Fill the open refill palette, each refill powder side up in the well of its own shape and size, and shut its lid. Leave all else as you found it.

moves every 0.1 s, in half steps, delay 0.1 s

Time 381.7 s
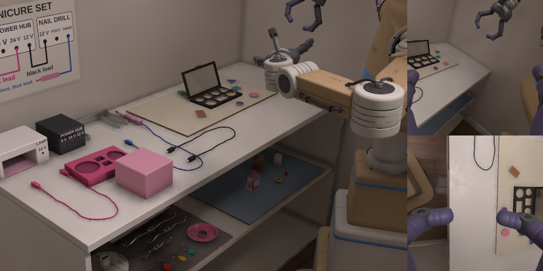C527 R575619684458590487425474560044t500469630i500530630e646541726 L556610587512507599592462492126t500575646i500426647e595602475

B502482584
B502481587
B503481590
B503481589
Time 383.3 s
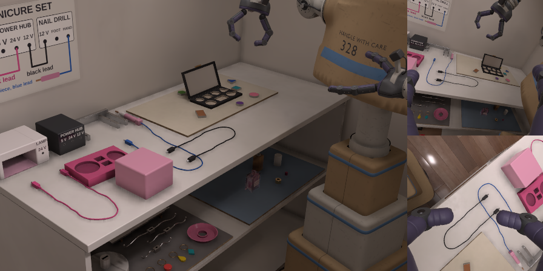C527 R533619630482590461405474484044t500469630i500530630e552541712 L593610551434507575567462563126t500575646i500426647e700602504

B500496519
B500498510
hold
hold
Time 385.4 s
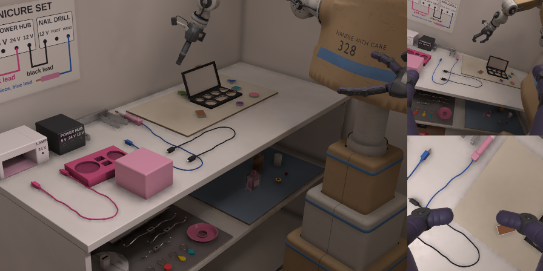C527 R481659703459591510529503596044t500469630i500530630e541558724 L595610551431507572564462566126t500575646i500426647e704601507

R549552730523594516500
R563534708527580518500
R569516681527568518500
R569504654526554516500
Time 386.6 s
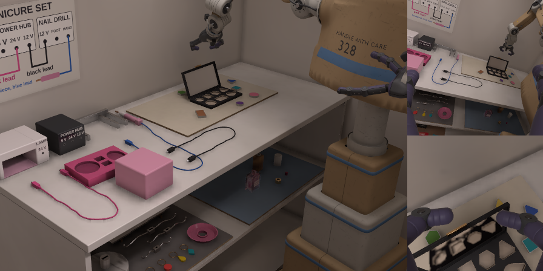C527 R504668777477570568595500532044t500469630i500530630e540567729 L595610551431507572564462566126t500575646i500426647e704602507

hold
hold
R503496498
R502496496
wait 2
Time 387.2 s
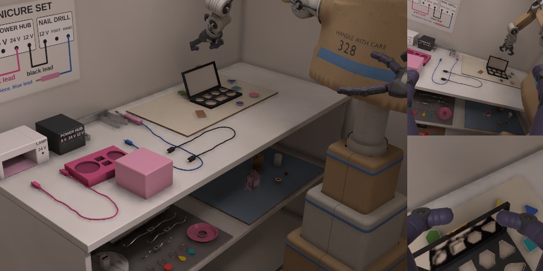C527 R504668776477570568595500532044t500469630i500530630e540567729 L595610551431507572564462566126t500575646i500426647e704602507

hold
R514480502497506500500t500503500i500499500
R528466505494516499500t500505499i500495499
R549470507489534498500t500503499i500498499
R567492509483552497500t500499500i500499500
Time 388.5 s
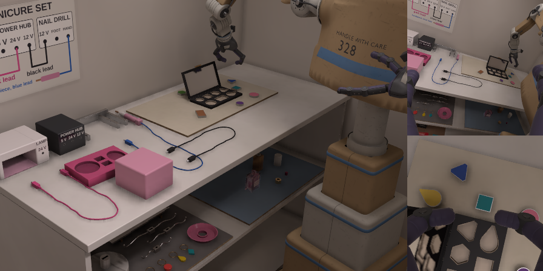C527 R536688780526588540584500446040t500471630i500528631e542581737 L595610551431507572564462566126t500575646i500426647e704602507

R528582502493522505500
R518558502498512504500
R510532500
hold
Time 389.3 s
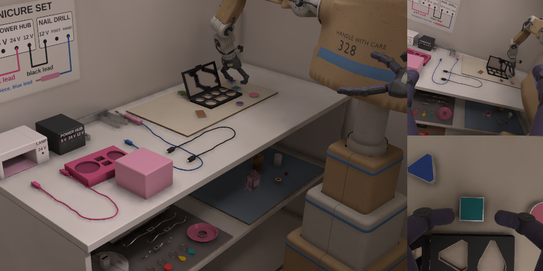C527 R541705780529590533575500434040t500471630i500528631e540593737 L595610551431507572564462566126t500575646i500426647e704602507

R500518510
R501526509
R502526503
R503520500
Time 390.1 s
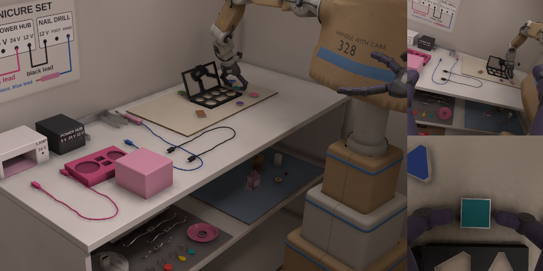C527 R540712782529590533575500434040t500471630i500528631e539600737 L595610551431507572564462566126t500575646i500426647e704602507

Rt500506500i500495500
hold
Rt500505500i500495500
Ri500495500
Rt500502500i500495500
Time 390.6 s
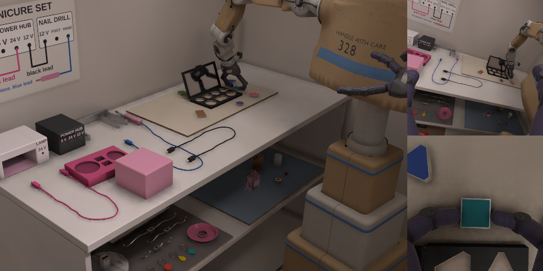C527 R540712782529590533575500434029t500477630i500523631e539600737 L595610551431507572564462566126t500575646i500426647e704602507

Rt500502500i500495500
Rt500498500i500499500
R503498500t500500499i500496498
Rt500501499
Rt500503499i500495498
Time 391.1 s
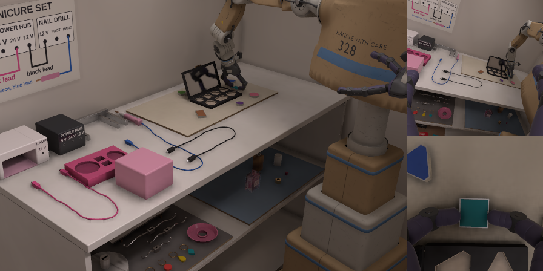C527 R540712782529590533575500434026t500477630i500519630e539600737 L595610551431507572564462566126t500575646i500426647e704602507

hold
R503494500i500497499
R503492500
R503486500
R502482499t500502499
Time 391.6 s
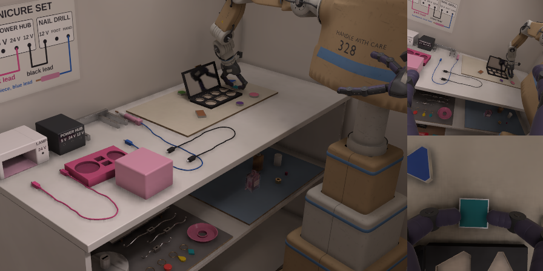C527 R540711782529590533575500434026t500477630i500520630e539599737 L595610551431507572564462566126t500575646i500426647e704602507

R502474499
R502470499500498500500
R494466492500490500500
R483468483500480500500
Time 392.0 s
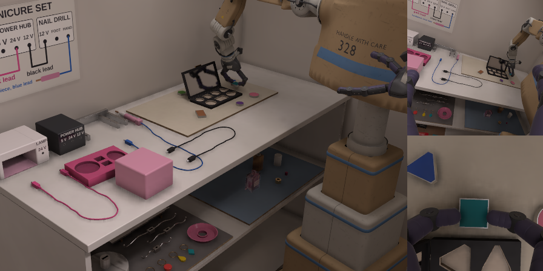C527 R540706781528590534577500436026t500477630i500519630e540594737 L595610551431507572564462566126t500575646i500426647e704602507

R470474472498462501500
R464484466500446500500
R462490463500438500500
R462494463500438500500
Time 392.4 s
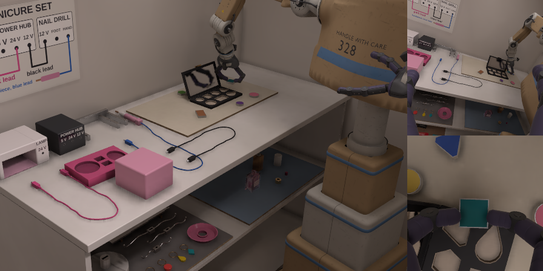C527 R532702775515590541594500466026t500477630i500519630e540587737 L595610551431507572564462566126t500575646i500426647e704602507

R462496463500438500500t500503499i500496499
R460496464501436502500i500495499
R462498463500436503500i500495498
R462500463498438501500t500504498i500494497
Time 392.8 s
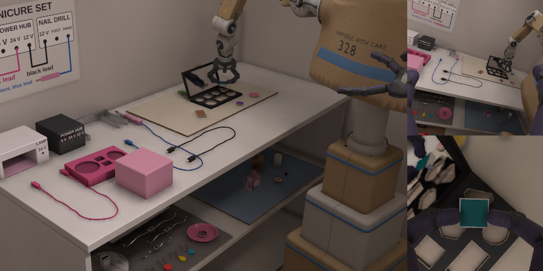C527 R523702767495590544599500510026t500477630i500519631e540585736 L595610551431507572564462566126t500575646i500426647e704602507

R463500465500438500500
R464502466500438500500
R464504466500438503500
R465506468498438501500
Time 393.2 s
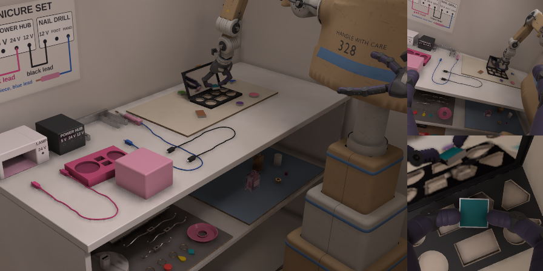C527 R515703760477590537585500552026t500477630i500519631e540584736 L595610551431507572564462566126t500575646i500426647e704602507

R469510470498444501500
R476516476501456502500
R485510486501474502500
Rt500504499i500494498
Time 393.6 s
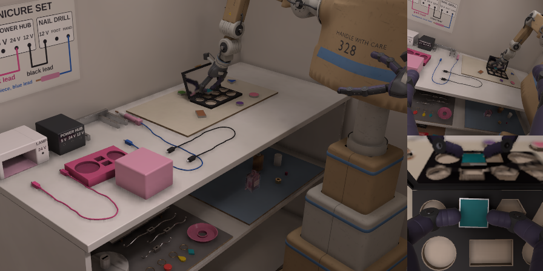C527 R509706755467590529565500576026t500477630i500519631e539586736 L595610551431507572564462566126t500575646i500426647e704602507

Rt500503499i500495498
R503498500i500496498
hold
R504500499498502501500
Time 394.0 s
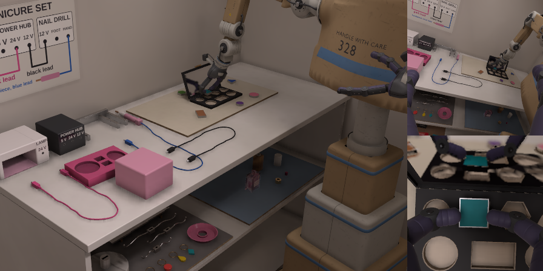C527 R508706754466590528565500576026t500477630i500520631e539586736 L595610551431507572564462566126t500575646i500426647e704602507

R507500500
R510504500
R508506501500502500500
R506510501
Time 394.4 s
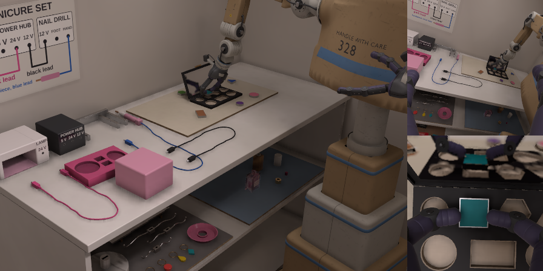C527 R510708755467590528566501575026t500477630i500520631e539587736 L595610551431507572564462566126t500575646i500426647e704602507

R504512499
R503512498
R503510500
hold
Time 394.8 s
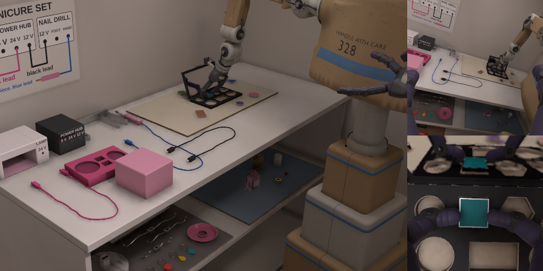C527 R510710754467590528566501575026t500477630i500520631e539590736 L595610551431507572564462566126t500575646i500426647e704602507

R503500500
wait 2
Rt500501499i500498499
Rt500499500i500499500
Rt500498500i500502500
Rt500496500i500505500
Rt500491500i500511500
Rt500491500i500512500
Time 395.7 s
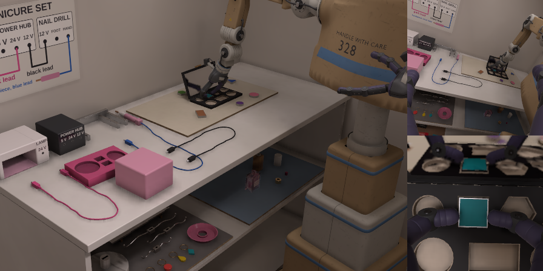C527 R510711754467590528566501575034t500473630i500523630e539591736 L595610551431507572564462566126t500575646i500426647e704602507

Rt500493500i500510500
Rt500496500i500507500
R503488505t500498502i500500501
R509468509t500502502i500494499
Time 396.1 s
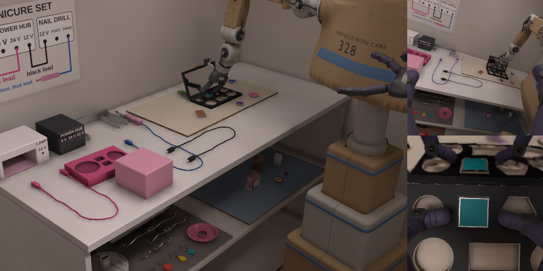C527 R510709755467590528566501575050t500466631i500532630e539590736 L595610551431507572564462566126t500575646i500426647e704602507

R520452525503502500500t500504501i500492498e511456502
R534442549505506504500t500504500
R545446568505512507500t500500499i500500501
R554456580506514508500t500502498i500499501
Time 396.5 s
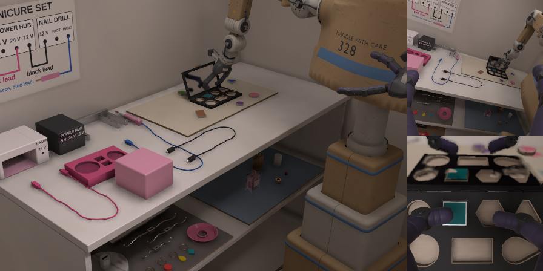C527 R516700764466588532569500572040t500469631i500526629e541581736 L595610551431507572565462566126t500575646i500426647e704602507

R555468586509516509500t500501499i500504502
R557474592511518509500
R556484593512522511500
R557492595514524512500
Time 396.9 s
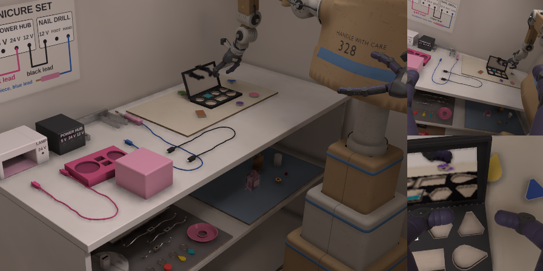C527 R527695783466584543578500563042t500470630i500529631e541583737 L595610551431507572564462566126t500575646i500426647e704602507

R550506589515526511500
R545522588520528511500
R534536569519524509500
R519546541512518506500
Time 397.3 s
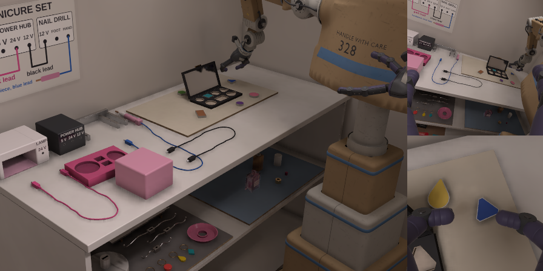C527 R536699800468575558588500548042t500470630i500529631e542595739 L595610551431507572564462566126t500575646i500426647e704602507

R507538517508510504500
R502518503
hold
hold
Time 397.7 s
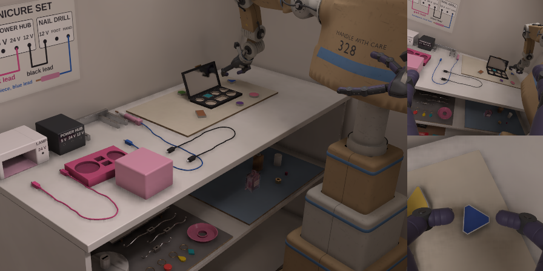C527 R536704803470573561590500544042t500470630i500529631e542601739 L595610551431507572564462566126t500575646i500426647e704602507

hold
R504508499
R504518499499502498500
R504524499
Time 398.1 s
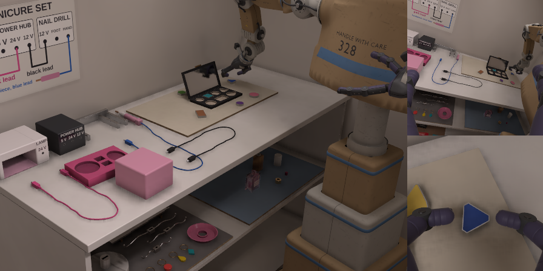C527 R537706802470573561590500544042t500470630i500529631e542603739 L595610551431507572564462566126t500575646i500426647e704602507

R503526500
R502522499
R502514499
R503504500
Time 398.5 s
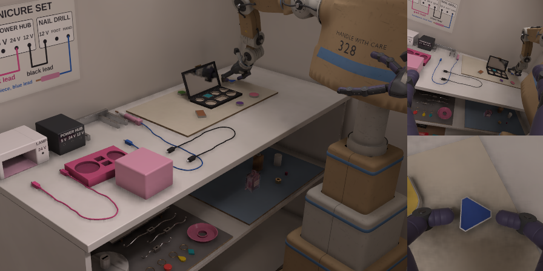C527 R537711802471573561590500543042t500470630i500529631e543607739 L595610551431507572564462566126t500575646i500426647e704602507

hold
R503498500
hold
Rt500506500i500495500
hold
Rt500505500i500495500
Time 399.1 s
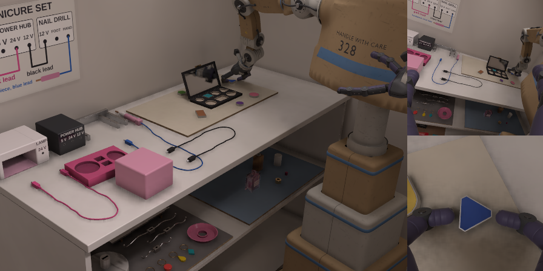C527 R537712802471573561590500543037t500473630i500527631e543608739 L595610551431507572564462566126t500575646i500426647e704602507

Rt500503500i500495500
Ri500495500
Rt500502500i500495500
Rt500499499i500498499
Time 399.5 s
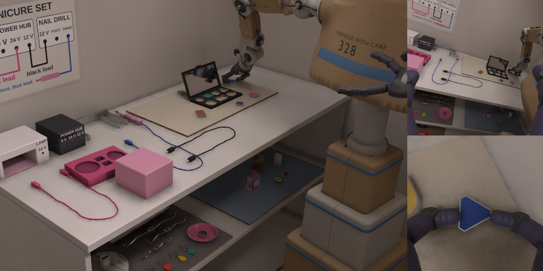C527 R537712802471573561590500543029t500477630i500523631e543608739 L595610551431507572564462566126t500575646i500426647e704602507

Rt500501498i500495497
hold
Rt500503499i500496499
Ri500497500
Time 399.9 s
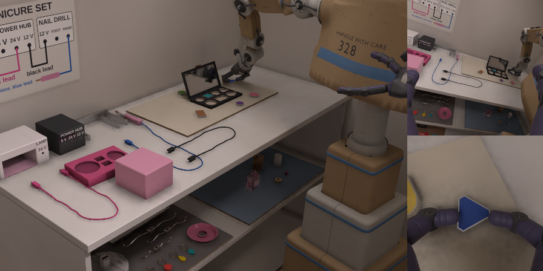C527 R537712802471573561590500543029t500476630i500521630e543608739 L595610551431507572564462566126t500575646i500426647e704602507

R502494499
R503492500i500497499
R503486500
R503482500
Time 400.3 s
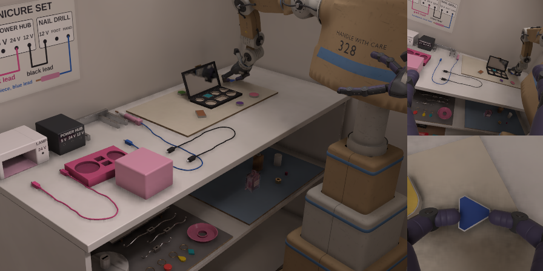C527 R537711802471573561590500543029t500477630i500522631e542607739 L595610551431507572564462566126t500575646i500426647e704602507

R502474499
R503470500
R508464497
R510464490500502500500
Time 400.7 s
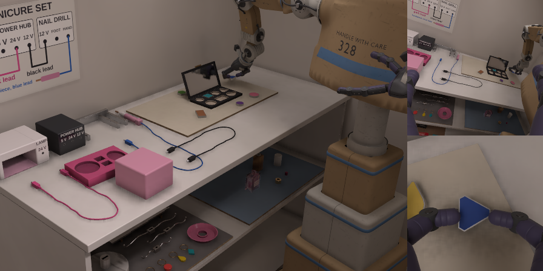C527 R537705802471573561590500543029t500477630i500522631e542602739 L595610551431507572564462566126t500575646i500426647e704602507

R505474465501506502500
R492486437500510503500
R481496421500510500500
R470502416500510500500
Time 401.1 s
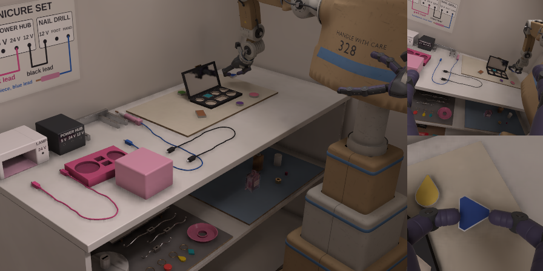C527 R536702791474573563592500538029t500477630i500522631e541594738 L595610551431507572564462566126t500575646i500426647e704602507

R464508418500508500500i500495498
R463510426500506500500
R470514443500504500500
R478516462t500502500i500496498
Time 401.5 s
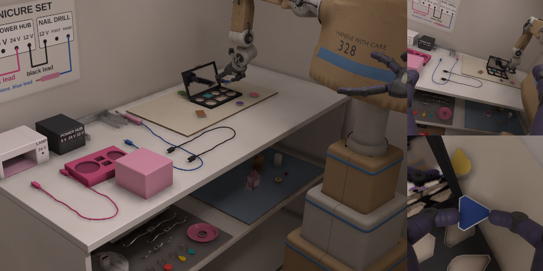C527 R528704776477573564594500534028t500476630i500522631e540595738 L595610551431507572564462566126t500575646i500426647e704602507

R491510480
R497502492
R502498499
hold
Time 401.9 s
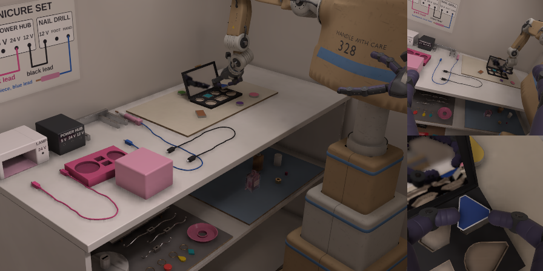C527 R527706773477573564594500534028t500476631i500521631e540597737 L595610551431507572564462566126t500575646i500426647e704602507

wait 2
R504500499
R506502501502500499500
R507504500
R506506498
